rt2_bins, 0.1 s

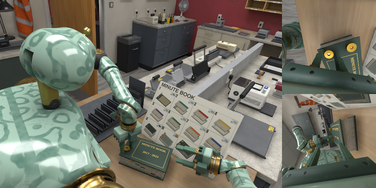R 475 -92 118, -42 89 -16, 8 -14 -99, 60. L 339 85 77, 0 0 -100, 100 0 0, 37. Base. Camera -22 -406 715, 55 66 -51, 79 -60 8

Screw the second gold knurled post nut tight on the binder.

0 128 128 128 128 128 128 116 128 128 128 128 128 106 170 128 128 128
